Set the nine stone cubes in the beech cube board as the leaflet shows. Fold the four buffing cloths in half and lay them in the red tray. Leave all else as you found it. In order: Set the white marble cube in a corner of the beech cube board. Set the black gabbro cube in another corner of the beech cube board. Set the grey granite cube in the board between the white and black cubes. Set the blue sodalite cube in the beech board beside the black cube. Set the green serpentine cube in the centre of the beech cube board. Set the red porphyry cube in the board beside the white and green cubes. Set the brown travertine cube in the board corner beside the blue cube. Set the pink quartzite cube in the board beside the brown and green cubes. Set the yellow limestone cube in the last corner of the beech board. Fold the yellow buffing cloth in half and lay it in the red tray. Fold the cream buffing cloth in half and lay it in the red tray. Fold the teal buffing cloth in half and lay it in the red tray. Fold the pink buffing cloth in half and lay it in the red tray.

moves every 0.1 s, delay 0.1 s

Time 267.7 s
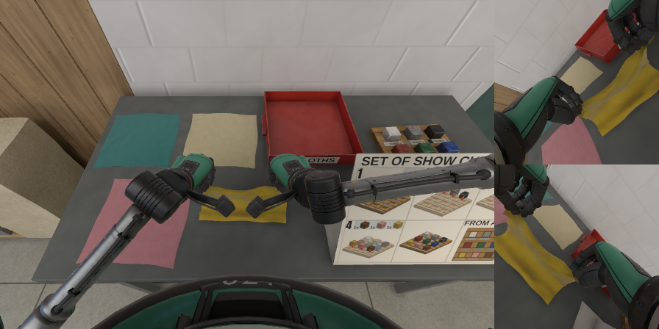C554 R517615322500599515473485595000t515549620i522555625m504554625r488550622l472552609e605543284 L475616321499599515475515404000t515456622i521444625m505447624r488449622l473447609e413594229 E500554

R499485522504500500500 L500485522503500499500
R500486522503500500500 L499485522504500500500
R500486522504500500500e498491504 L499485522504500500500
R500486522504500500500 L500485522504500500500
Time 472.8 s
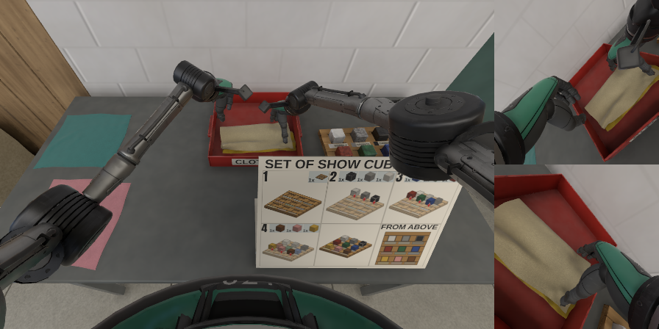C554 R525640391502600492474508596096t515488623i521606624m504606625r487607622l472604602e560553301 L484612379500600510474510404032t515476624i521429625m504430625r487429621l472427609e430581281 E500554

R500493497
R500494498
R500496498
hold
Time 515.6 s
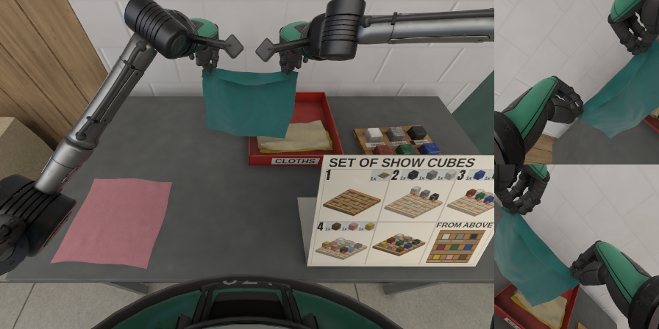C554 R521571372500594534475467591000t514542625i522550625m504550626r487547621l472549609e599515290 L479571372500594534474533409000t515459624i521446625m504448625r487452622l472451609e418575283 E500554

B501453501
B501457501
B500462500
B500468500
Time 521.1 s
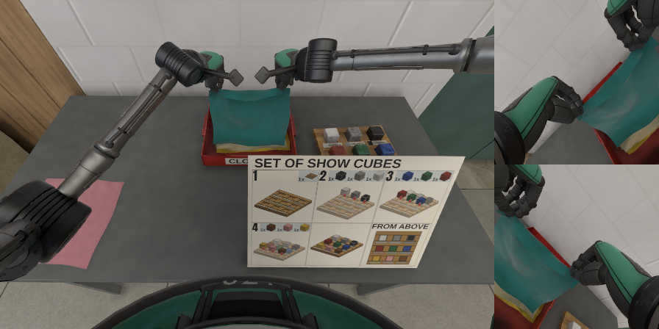C555 R521592385500595531475470592000t514542625i522550625m504550626r487547621l472549609e590525297 L479594384501595531474530408000t515459624i521446625m504448625r487452622l472451609e423578282 E500554

R500515516 L500515516501500500500
R500517514502500500500 L500516515502500500500
R500518514 L500517515502500500500
R500518514502500500500 L500518514502500500500
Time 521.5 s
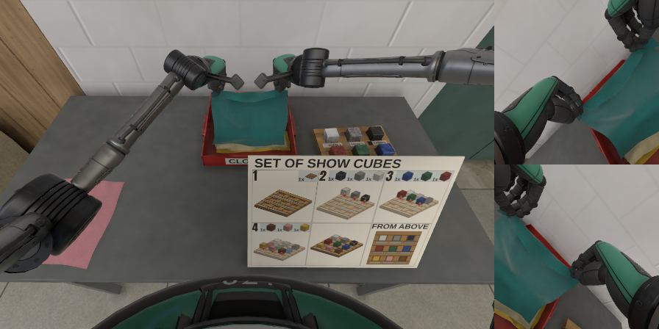C554 R521600393500595532475469592000t514542625i522550625m504550626r487547621l472549609e585530299 L480602393500595532474531409000t515459624i521446625m504448625r487452622l472451609e427577284 E500554

R500518514503500500500e486512504 L500518514502500500500
R499519514503500500500 L500518514503500500500
R499517516503500500500 L500517515503500500500
R500519516503500500500 L500520515503500500500
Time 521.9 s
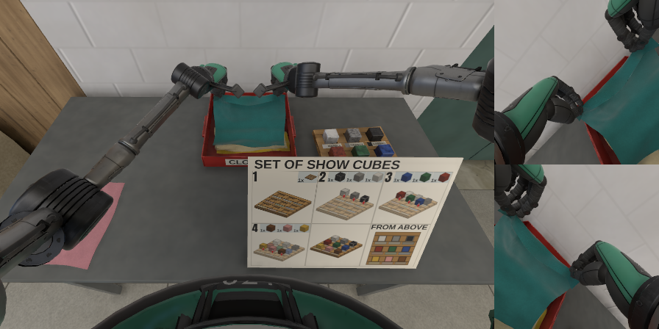C554 R521609400500594535475466591000t514543625i522550625m504550626r487547621l472549609e579537301 L480611400500594535474534410000t515459624i521446625m504448625r487452622l472451609e431576286 E500554

R500518515504500500500 L500519515503500500500
R500519512504500500500 L500519514503500500500
R499519508502500500500 L500519509
R498519503500500500500 L499519504
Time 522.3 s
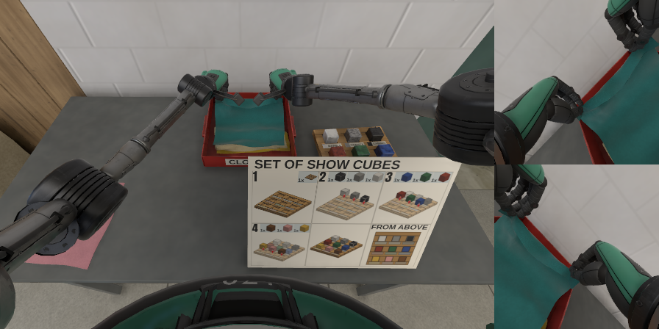C554 R521617406500592539475462589000t514543625i522550625m504550626r487547621l472549609e572545302 L479620406500592538473537411000t515459624i521446625m504448625r487452622l472451609e437574289 E500554

R499516500499500500500 L498515501500499500500
R500512500499500500500 L499511500499499500500
R500505500499500500500 L500506500499500500500
hold
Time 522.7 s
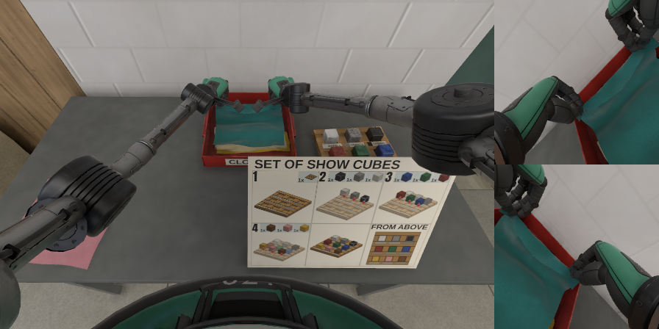C554 R521624407500593538475464590000t514543625i522550625m504550626r487547621l472549609e567550302 L479626407500593538474537411000t515459624i521446625m504448625r487452622l472451609e440573290 E500554

R500499500
hold
hold
R500503495497500500500 L500502494496500500500
R500507489494500500500 L500504488493500500500
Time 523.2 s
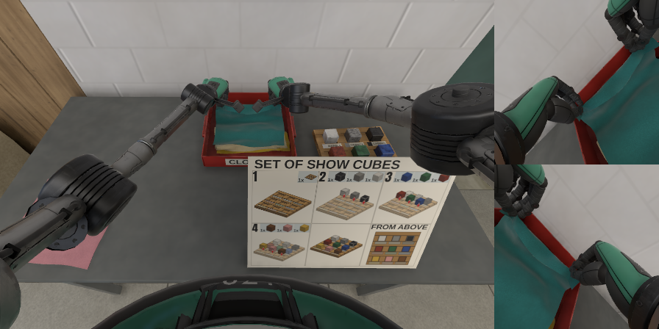C554 R521624406500593537475464590000t514543625i522550625m504550626r487547621l472549609e566550302 L479626407500593537474536410000t515459624i521446625m504448625r487452622l472451609e441573290 E500554

R501509484492500499500e504489503 L500505483491500500500
R501509481490500499500 L500506480489500500500
R501509479489500500500 L501506478489500500500
R501508478489500500500 L500506477490500500500
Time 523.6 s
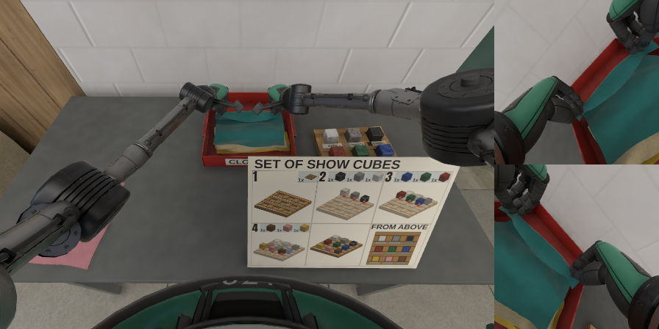C554 R521628399500597525474476594000t514543625i522550625m504550626r487547621l472549609e568546303 L479629398500597523474523406000t515459624i521446625m504448625r487452622l472451609e438575289 E500554

R500507478490500500500 L500506478491500500500
R500507477491500500500 L500506478491500500500e489504495
R500506477492500500500 L500506478492500500500
R500506478493500500500e507492500 L500505478493500500500
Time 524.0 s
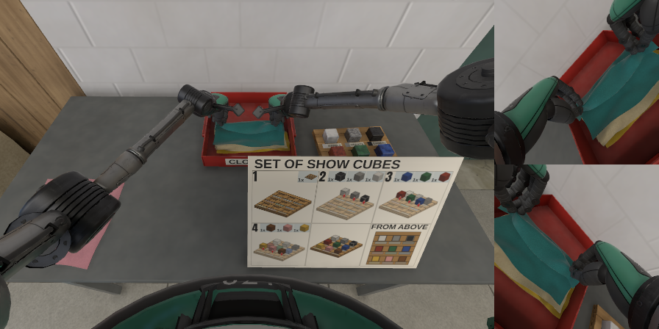C554 R520631389500599511474489596000t514543625i522550625m504550626r487547621l472549609e571542303 L479632388500599510474510404000t515459624i521446625m504449625r487452622l472451609e433577285 E500554

R500504482495500500500e505493500 L500503482495500500500
R500502488496500500500e504496499 L500502488497500500500
R501502493 L500502494498500500500
hold
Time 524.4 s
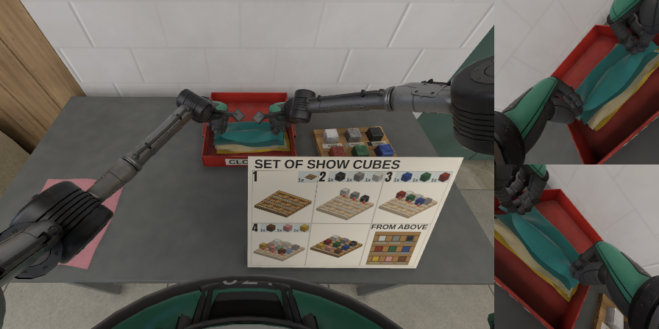C554 R521633382500600504474496597000t514543625i522550625m504550626r487547621l472549609e574540303 L479634381500600504474504403000t515459624i521446625m504449625r487452622l472451609e430580283 E500554

R500500500
L500499500
hold
hold
hold
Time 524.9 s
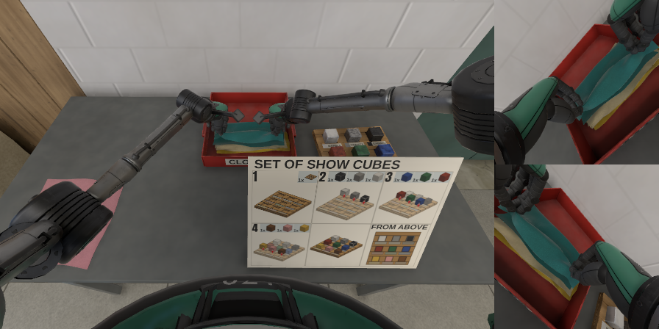C554 R521634382500600504474497597000t514543625i522550625m504550626r487547621l472549609e574540302 L479634381500600503474503403000t515459624i521446625m504449625r487452622l472451609e430580282 E500554

R500501501 L500501501
R500503502 L500503502
R499505503 L501504502
R499505504 L500505502
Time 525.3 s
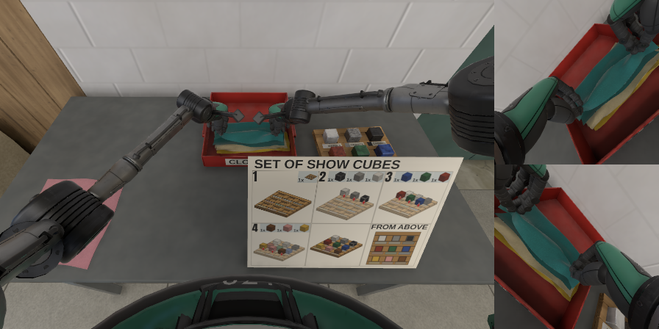C554 R521635382500600504474497597000t514543625i522550625m504550626r487547621l472549609e574541302 L479635381500600503474503403000t515459624i521446625m504449625r487452622l472451609e431580283 E500554

R499505504 L500506503
R500505504 L500506503
R500505503 L500504502500501499500
R500503501 L500503501
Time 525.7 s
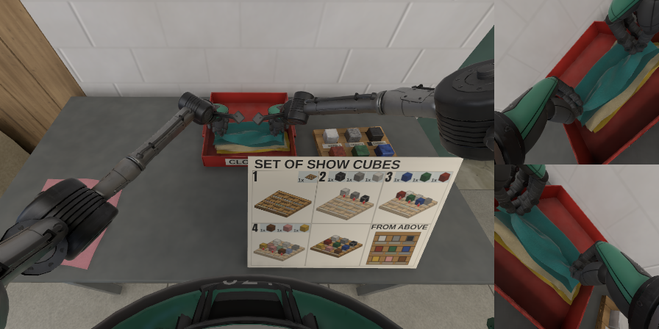C554 R520637384500600503474497597000t514543625i522550625m504550626r487547621l472549609e571543303 L479637383500600503474503403000t515459624i521446625m504449625r487452622l472451609e432579283 E500554

R500501501 L500501500501500500500
hold
hold
hold
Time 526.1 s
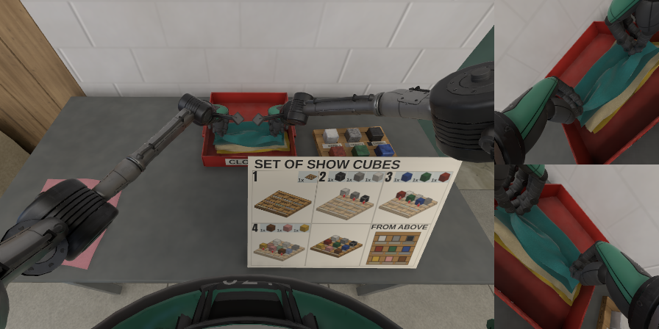C554 R520638384500600504474497597000t514543625i522550625m504550626r487547621l472549609e570544303 L479638383500600504474504404000t515459624i521446625m504449625r487452622l472451609e432579283 E500554

Rt501508497i499496498m500498498r500502501l500502500 Lt500495498i499503499m500500499r500499500l500498501
Rt501499499i500504500m500505499r500509501l499506500 Lt500502500i500498500m500495500r500492500l499493501
Rt501489500i500512501m500512500r500513501l499518501 Lt500510500i500491500m500488500r500488500l499487501
Rt501486500i500514501m500513500r500515500l500514500 Lt500512501i500489500m500487500r500485500l501488500
Ri499511500m500510501r500511499 Lt500510501m500491500r500489500l501491500
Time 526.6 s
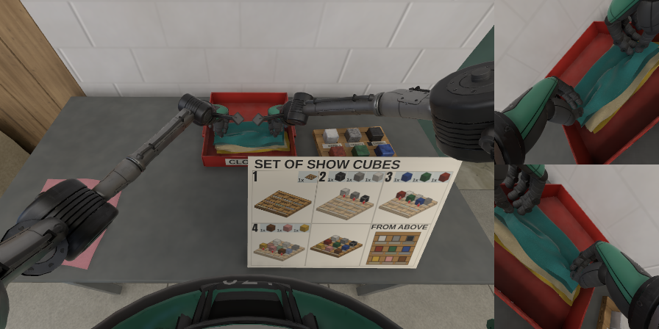C554 R520638384500600504474497597005t515537624i522558626m504558625r487557622l471560610e570544303 L479638383500600504474504404008t515464624i521441625m504441625r487443622l471441610e432579283 E500554

Rm500505500l501505499 Ll501493499
Rr500503500
hold
Ll500499500
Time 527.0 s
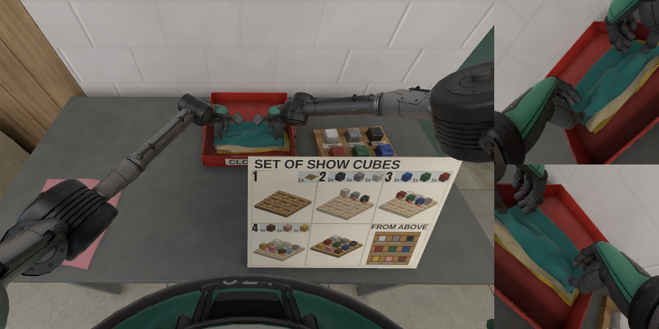C554 R520638384500600504474497597022t515529624i521566626m504565625r487566622l472568609e570544303 L479638383500600504474504404022t515471624i521434625m504434625r487434622l472432609e432579283 E500554

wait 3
R500493499t500495500i500505500m500505500r500505500l500505500 L500494500t500505500i500495500m500495500r500495500l500495500
R500486499500501500500 L499487500
R500481499 L499481500
R500478498t500498500 L499478499500500501500
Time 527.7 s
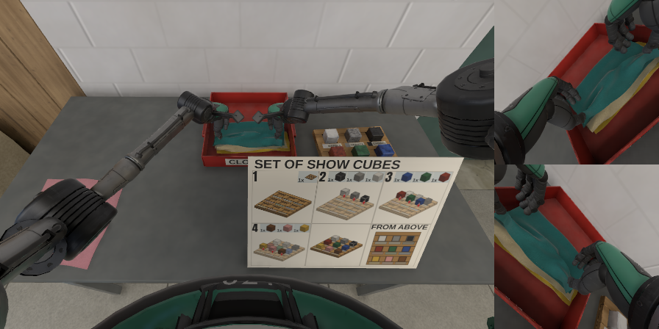C554 R520635384500600504475496597029t515525624i521569626m504569625r487570622l472572609e572542303 L479635383500600504474504404029t515475625i521431625m504431625r487431622l472428609e431579283 E500554

R501476497501500500500e511482500 L499476498501500501500
R501477495502500500500 L500476497502500500500
R500477493502500500500 L500477494502500500500
R500477491502500500500 L499477492502500500500
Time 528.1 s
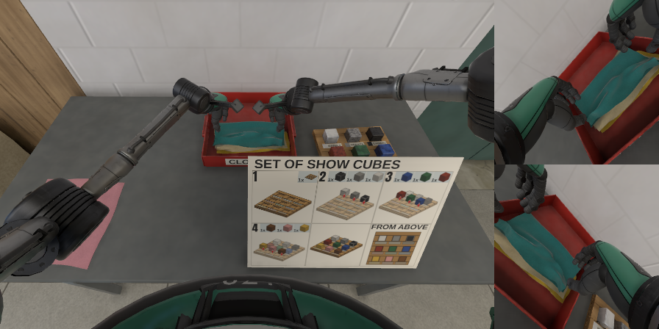C554 R521625383500600506475495597032t515524624i521570626m504570625r487571622l472573609e577535302 L479625382500600506474505404032t515477624i521429625m504430625r487430622l472427609e428579283 E500554

R500477489503500500500 L500477491502500500500
R500479488 L500478490502500500500
R500483489501500500500 L500483492502500500500
R500488492501500500500 L499489494
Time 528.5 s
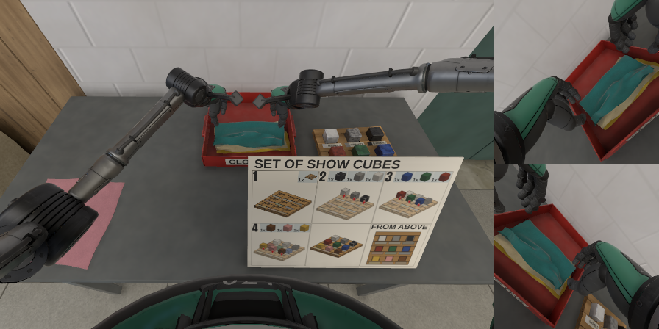C554 R521616379500600509475491596032t515524624i521571626m504570625r487571622l472573609e584530300 L479616379500600509474508404032t515477624i521429625m504430625r487430622l472427609e424579281 E500554

R500495496 L499495497
L500498499
hold
hold
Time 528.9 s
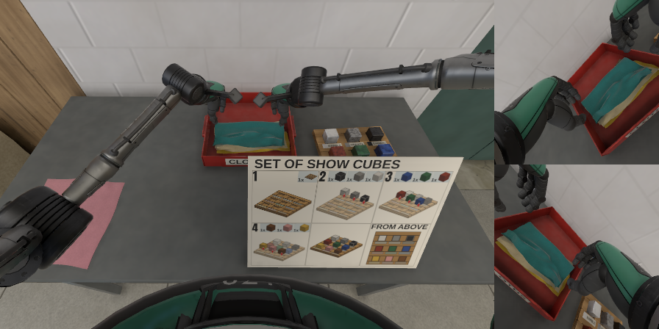C554 R521612377500599510475490596032t515524624i521571626m504570625r487571622l472573609e586528299 L479612377500600510474510404032t515477624i521429625m504430625r487430622l472427609e423580280 E500554

hold
B499503500
B498507500
B496511500
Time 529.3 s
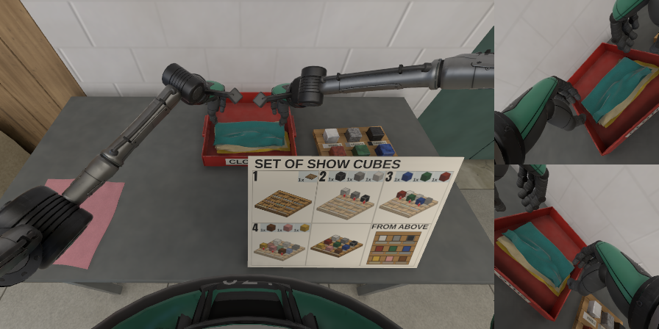C554 R520612377500600510475490596032t515524624i521571626m504570625r487571622l472573609e586528299 L478612377500600510474509404032t515477624i521429625m504430625r487430622l472427609e423579280 E500554

B495515500
B493520501
B492524501
B491528500
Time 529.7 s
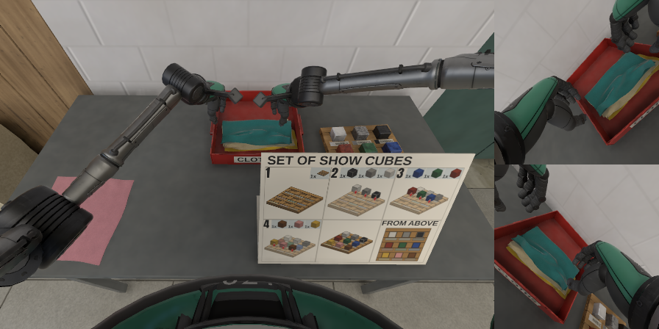C554 R521612377500600510475490596032t515524624i521571626m504570625r487571622l472573609e585528299 L478612377500600510474509404032t515477624i521429625m504430625r487430622l472427609e422579280 E500554

B490532500
B488535501
B487538501
B486542501
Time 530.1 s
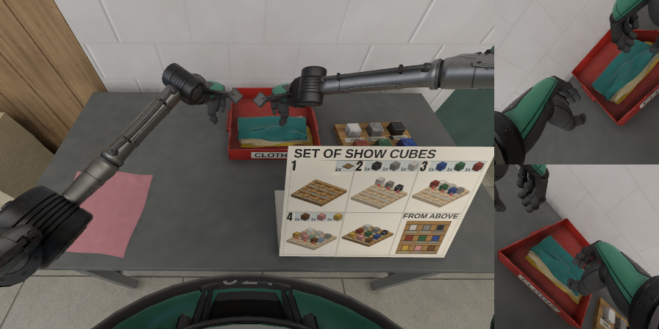C554 R521612376500600510475490596032t515524624i521571626m504570625r487571622l472573609e586528299 L478612377500600510474509404032t515477624i521429625m504430625r487430622l472427609e422579280 E500554

B485545500
B484546500
B484548501
B484550501
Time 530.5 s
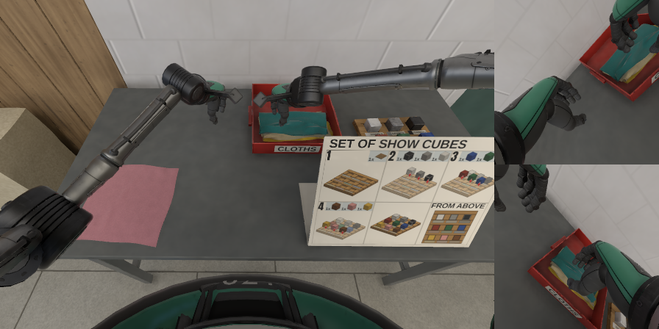C554 R521612377500600510475490596032t515524624i521571626m504570625r487571622l472573609e586528299 L479612377500600510474509404032t515477624i521429625m504430625r487430622l472427609e423579280 E500554

B483551501
B483552501
B482553501
B482553501
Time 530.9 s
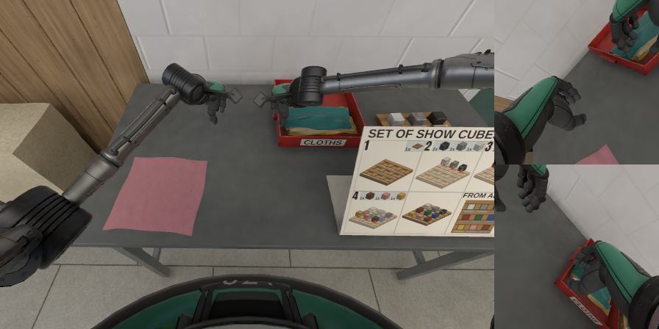C554 R521612377500599510475490596032t515524624i521571626m504570625r487571622l472573609e589528300 L479612377500600510474509404032t515477624i521429625m504430625r487430622l472427609e426579281 E500554

B483552501
B483551501
B483550501
L501500500 B484548501
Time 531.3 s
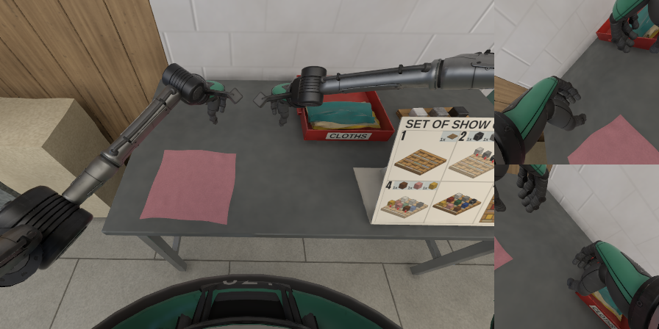C554 R521612377500599510475490596032t515524624i521571626m504570625r487571622l472573609e586528299 L479612377500600510474509404032t515477624i521429625m504430625r487430622l472427609e423579280 E500554

B485546500
B485544500
B486542501
B487539501
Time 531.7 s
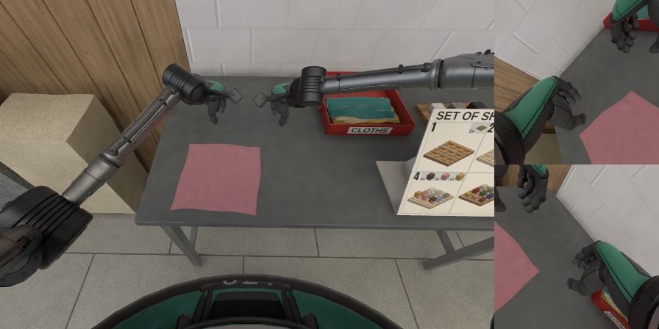C554 R521612377500599510475490596032t515524624i521571626m504570625r487571622l472573609e588528300 L479612377500600510474509404032t515477624i521429625m504430625r487430622l472427609e425580281 E500554

B489535501
B490531500
B491528500
B492524500
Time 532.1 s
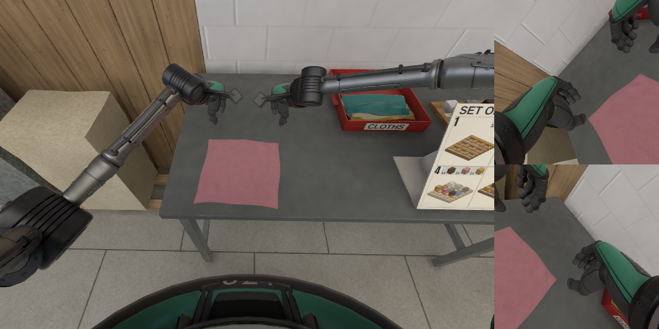C554 R521612377501599510475490596032t515524624i521571626m504570625r487571622l472573609e588528300 L479612377500600510474509404032t515477624i521429625m504430625r487430622l472427609e425580281 E500554

B493520501
B494515501
B496511500
B498506500
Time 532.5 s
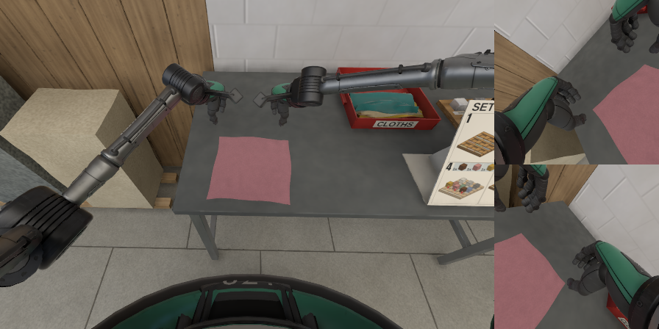C554 R521612377501599510475490596032t515524624i521571626m504570625r487571622l472573609e587528300 L479612377500600510474510404032t515477624i521429625m504430625r487430622l472427609e424580281 E500554

hold
hold
hold
hold
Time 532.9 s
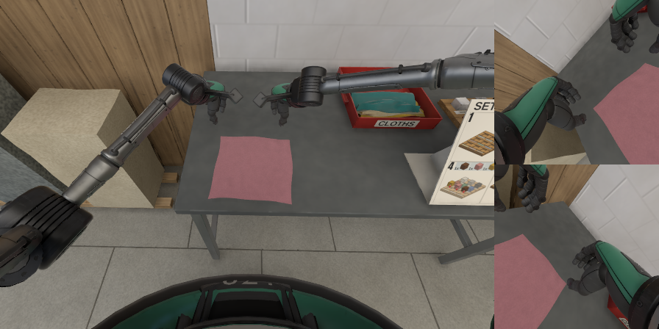C554 R521612377500600510475490596032t515524624i521571626m504570625r487571622l472573609e586528299 L479612377500600510474509404032t515477624i521429625m504430625r487430622l472427609e423579280 E500554

hold
R499503491t500499500i500501500m500501500r500501500l500501500 L499504492t500501500m500499500r501499500l500499500
R499509482t500495500i500505500m500505500r500505500l500505500 L500509483500501500500t500505500i500495500m500495500r501495500l500495500
R500513474499501501500 L500513475499501500500r500495500
